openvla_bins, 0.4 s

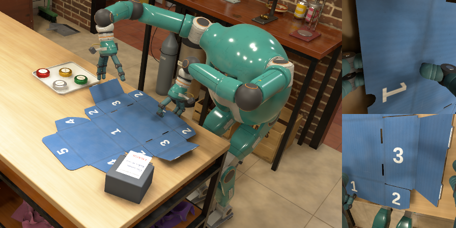R -242 -152 1651, 10 97 23, -69 -10 71, 126, tips 0 -75 146, 12 74 147, -12 74 147. L -20 15 1633, -42 87 26, -61 -6 -79, 47, tips 0 32 130, 12 -31 131, -12 -33 130. Base. Camera 1716, 15 -83 -54

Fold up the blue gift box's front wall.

148 141 105 151 124 143 255 128 128 128 128 128 128 128 128 128 128 128 128 128 128 128 93 128 128 128 128 128 128 128 128 128 128 128 128
